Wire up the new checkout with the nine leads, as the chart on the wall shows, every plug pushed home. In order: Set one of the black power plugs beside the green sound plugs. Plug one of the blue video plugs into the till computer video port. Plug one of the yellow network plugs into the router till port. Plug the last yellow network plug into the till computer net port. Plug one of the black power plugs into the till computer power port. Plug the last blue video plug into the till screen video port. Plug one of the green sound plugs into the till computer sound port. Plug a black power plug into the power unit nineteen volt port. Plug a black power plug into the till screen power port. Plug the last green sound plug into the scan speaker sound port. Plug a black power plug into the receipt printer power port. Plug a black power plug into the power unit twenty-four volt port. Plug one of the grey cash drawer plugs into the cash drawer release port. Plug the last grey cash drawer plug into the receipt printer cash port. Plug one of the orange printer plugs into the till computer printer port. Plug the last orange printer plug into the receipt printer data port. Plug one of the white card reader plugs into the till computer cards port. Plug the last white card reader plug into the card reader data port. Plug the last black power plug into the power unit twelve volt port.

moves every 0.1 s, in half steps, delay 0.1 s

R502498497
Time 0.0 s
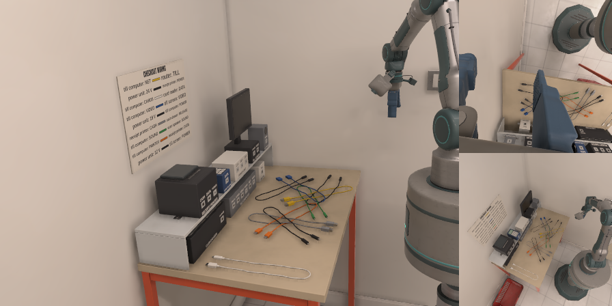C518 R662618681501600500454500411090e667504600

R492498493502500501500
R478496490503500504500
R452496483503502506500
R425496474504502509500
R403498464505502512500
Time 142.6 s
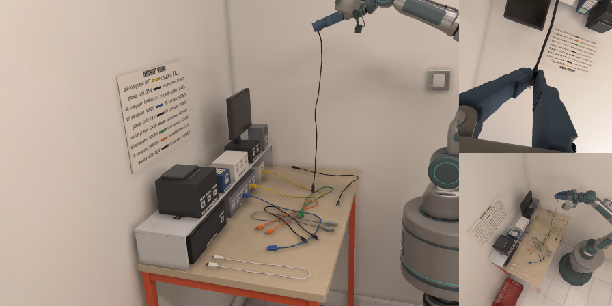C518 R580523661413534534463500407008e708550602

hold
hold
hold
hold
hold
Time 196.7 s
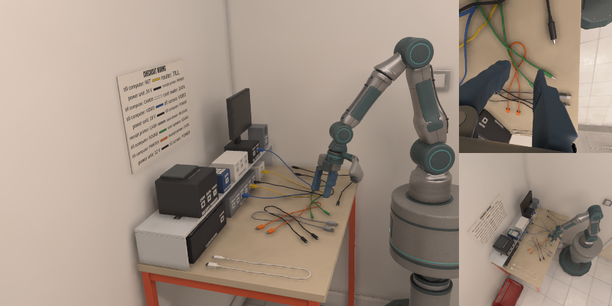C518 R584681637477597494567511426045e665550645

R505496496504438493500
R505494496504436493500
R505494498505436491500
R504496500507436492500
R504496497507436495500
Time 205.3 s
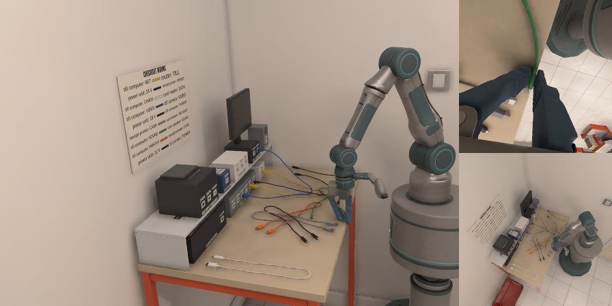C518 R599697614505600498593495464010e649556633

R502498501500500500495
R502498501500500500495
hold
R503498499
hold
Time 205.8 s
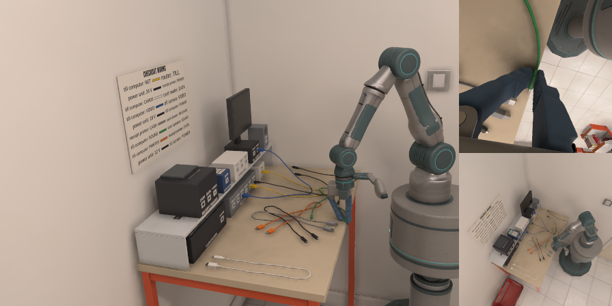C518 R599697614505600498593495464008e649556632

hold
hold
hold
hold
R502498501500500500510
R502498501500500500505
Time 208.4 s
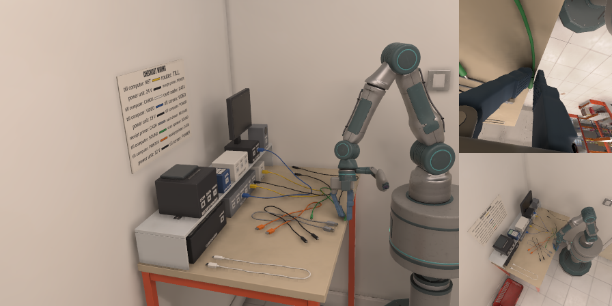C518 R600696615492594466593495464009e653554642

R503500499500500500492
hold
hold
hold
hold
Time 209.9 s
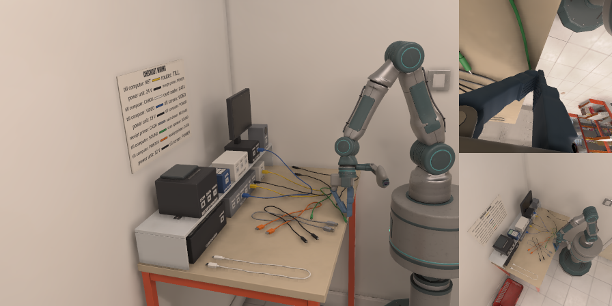C518 R600691615493594467593495465007e658552642

R502470501523480492500
R501462503533474491500
R500466504537470491500
R499478506533472493500
R497494505525480496500
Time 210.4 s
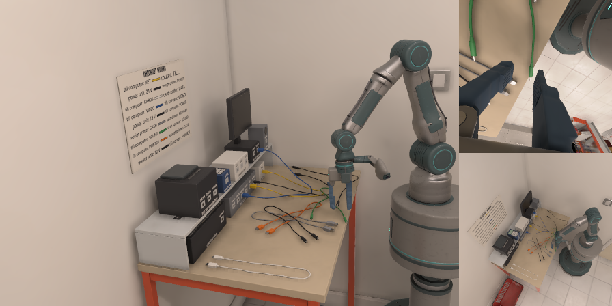C518 R599684615504600492599495485040e660551638

R499504502515490497500
R502506501507496499500
hold
hold
hold
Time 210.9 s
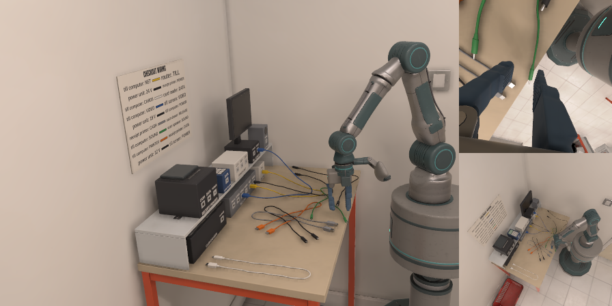C518 R599685616505600500599495489040e658552636

R504506497500506500482
R505516496500514500500
R508530490500522500500
R509540489500528500500
R508538490500522500500
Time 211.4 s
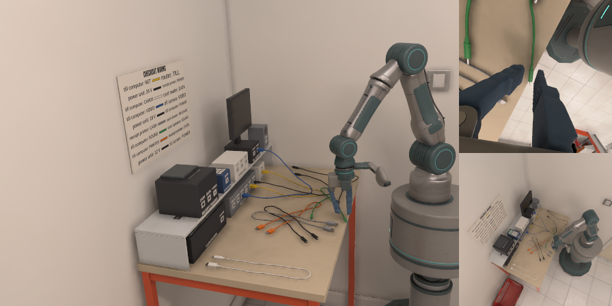C518 R600691614505600500597495475022e654554634

R505532496497512501500
R503520499
R499510502
R496504503500500500500
R494502503
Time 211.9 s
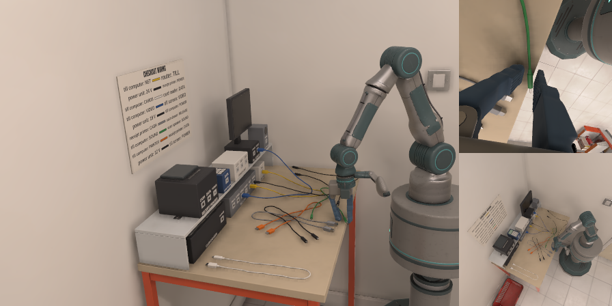C518 R599696613505600498595494470021e650556633

R496502503
hold
hold
hold
hold
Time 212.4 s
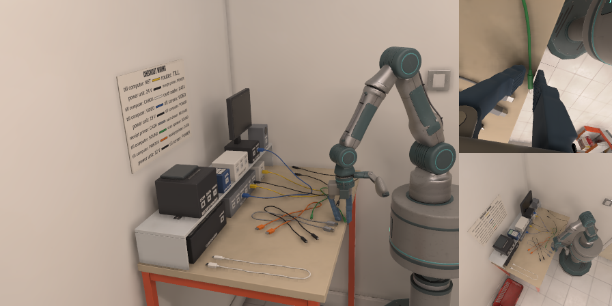C518 R599696613505600498595494469020e649556632

R501502503500498500496
R503502504500496500491
R503504504
R503506502500498500480
R502502501
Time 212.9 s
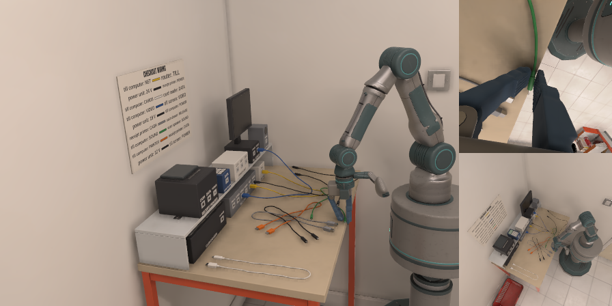C518 R599697614505600499596495471008e649556632

hold
hold
hold
hold
R503494499
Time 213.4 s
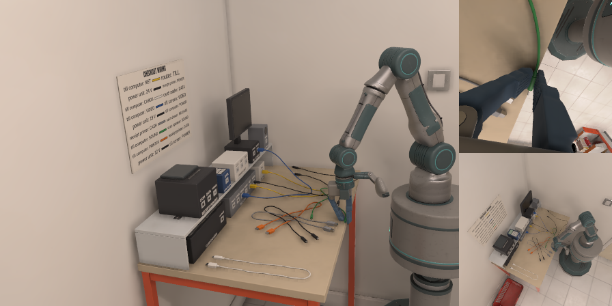C518 R599697614505600499596494471007e649556632

R503490499500502500500
R510488494500508500500
R516490488500514500500
R525492480500522500500
R529494473500528500500
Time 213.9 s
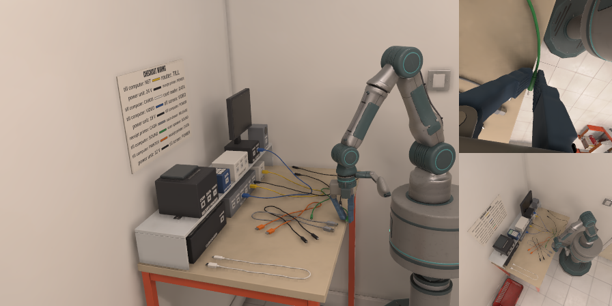C518 R602695610505600499591495459007e652555632

R529496473499528502500
R524498477497524501500
hold
R500498504498500499500
R484498516500488500500
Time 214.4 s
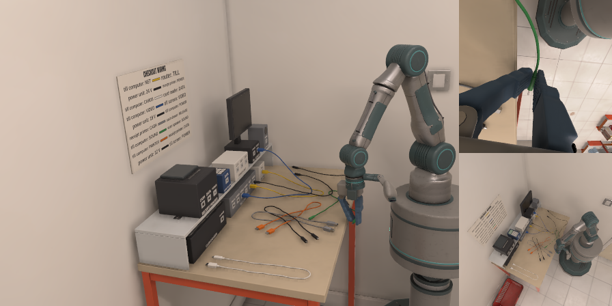C518 R606695607505600497585494448007e654554631

R475498525500480500500
R475500525502478501500
R478500522502480501500
R485502515502486501500
R492502510
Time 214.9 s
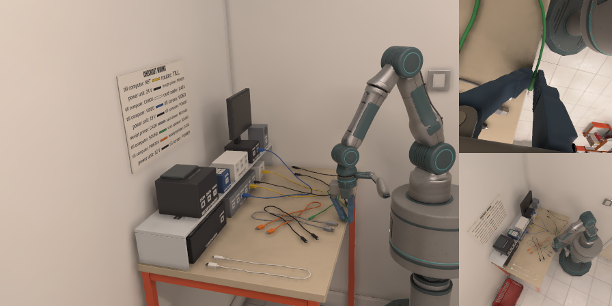C518 R600696612505600498593494463007e650556632

R498504503
R499504502
hold
hold
hold
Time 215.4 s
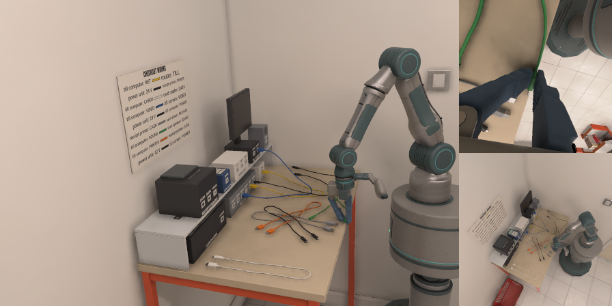C518 R599697613505600498593495463007e649556632

R502498501500498500510
R502498501500498500505
R502498501500500500500
hold
R503498499497500501500
R503494499486500504500
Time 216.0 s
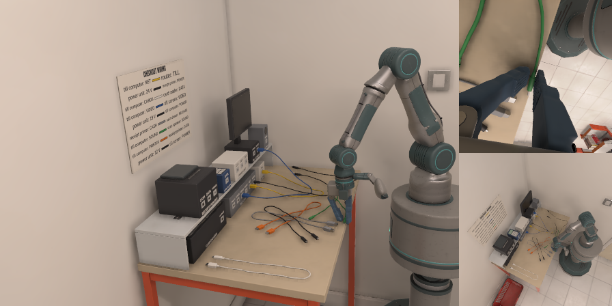C518 R599697613505600498593494464013e649556632

R503492499476502510500
R502492501471502511500
R502492501470502513500
R502492501468502512500
R502492501471502511500
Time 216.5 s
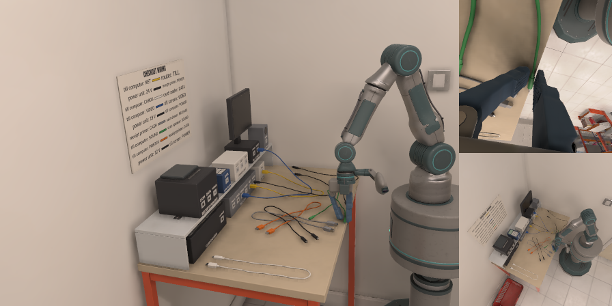C518 R599695612495595471593494464013e653554639

R500494500482502508500
hold
hold
R502498501
R502498501500500500497
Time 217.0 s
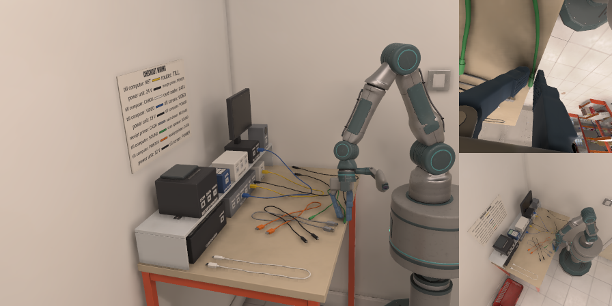C518 R599695612492594466593494464013e653554641

R503502502
R503504502500500500487
hold
hold
R502498501
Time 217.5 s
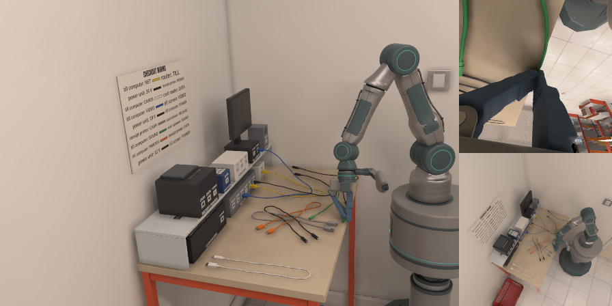C518 R599696612493594466593494464000e652554641

hold
hold
hold
R502494501
R502490501500500500524
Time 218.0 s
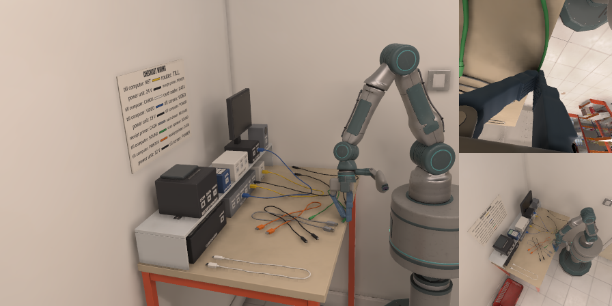C518 R599696613492594466593494464000e652554641

R502488501
R502490501503500499500
R503494502509498496500
R504498500517498494500
R503500499525498491500
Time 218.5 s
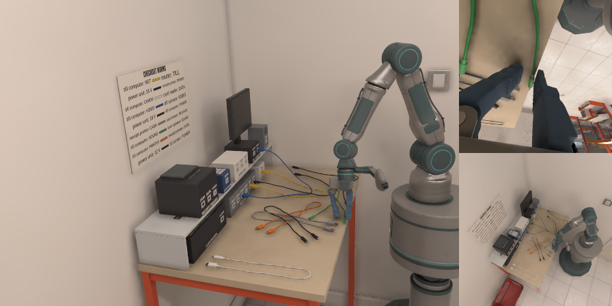C518 R599695613496597474593494464024e654553640

R502500501529498489500
R501500503530498487500
R503498504528500490500
R503498504522500494500
R503498502514500496500
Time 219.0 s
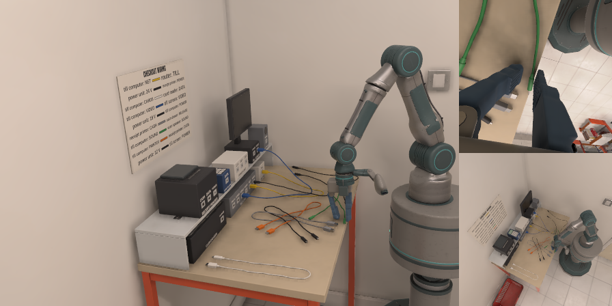C518 R599695613504600496593495464024e651555634

hold
hold
hold
hold
hold
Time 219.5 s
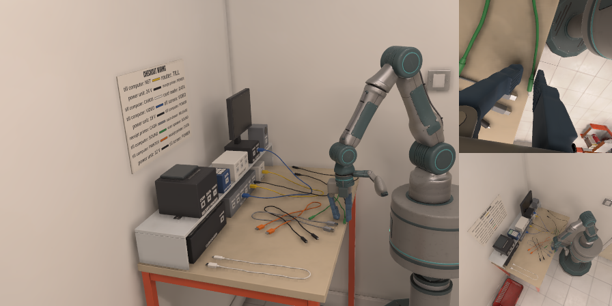C518 R599695613505600498593495464024e651555633

hold
hold
R503498499
hold
hold
